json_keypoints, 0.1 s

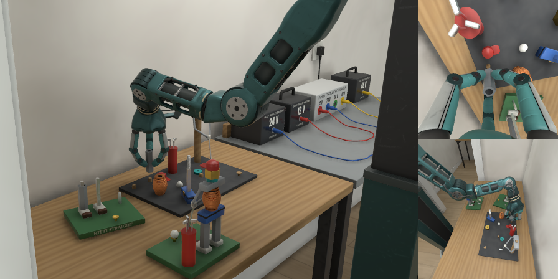R 563 45 73, 0 -1 -100, -71 71 0, 14, tips 0 -14 152, 14 8 151, -14 8 152. Camera -384 936 606, 60 -72 -34, -77 -64 2
{"arm": {"points": [563.4, 46.1, 193.1, 575.5, 33.4, 73.1, 551.3, 57.6, 73.0], "thumb": [0.0, -14.3, 152.1], "index": [13.7, 7.9, 151.4], "middle": [-13.9, 8.0, 152.0]}}

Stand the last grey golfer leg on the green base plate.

{"arm": {"points": [561.4, 56.0, 223.7, 568.7, 48.5, 103.7, 553.9, 62.2, 103.6], "thumb": [0.0, -6.1, 148.1], "index": [4.5, 3.1, 146.8], "middle": [-3.6, 2.7, 146.9]}}
